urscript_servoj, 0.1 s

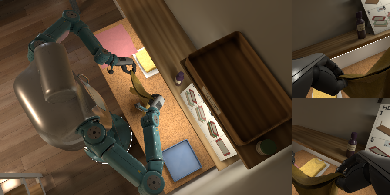R joints 80 81 -100 139 43 -36 90, 359 -194 435, 0 55 -83, 100 0 -1, 0, tips 15 46 121, 25 53 125, 4 55 124. L joints 60 38 -89 129 19 -68 101, 369 20 374, 1 -43 -90, -100 8 -5, 0, tips 16 -45 122, 19 -59 125, 4 -54 123. Torso joints 576. Base. Camera 108 -497 1698, 17 25 -95, 81 -59 -1
servoj([1.3888, 1.4103, -1.7464, 2.4238, 0.7426, -0.6356, 1.5649]) # right
rq_move(255) # right
set_thumb([0.015, 0.046, 0.121]) # right
set_index([0.025, 0.053, 0.125]) # right
set_middle([0.004, 0.055, 0.124]) # right
servoj([1.0474, 0.6665, -1.5525, 2.2539, 0.3386, -1.1891, 1.7683]) # left
rq_move(255) # left
set_thumb([0.016, -0.045, 0.122]) # left
set_index([0.019, -0.059, 0.125]) # left
set_middle([0.004, -0.054, 0.123]) # left
set_torso([0.576])
set_base([0.000, 0.000, 0.0000])

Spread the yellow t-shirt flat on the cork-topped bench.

servoj([1.3643, 1.4537, -1.7658, 2.4338, 0.7363, -0.5630, 1.5307]) # right
rq_move(254) # right
set_thumb([0.018, 0.065, 0.112]) # right
set_index([0.020, 0.037, 0.117]) # right
set_middle([0.005, 0.048, 0.121]) # right
servoj([1.1165, 0.7341, -1.5647, 2.2959, 0.4120, -1.1062, 1.6950]) # left
set_thumb([0.019, -0.064, 0.112]) # left
set_index([0.020, -0.039, 0.117]) # left
set_middle([0.004, -0.050, 0.121]) # left
set_torso([0.577])
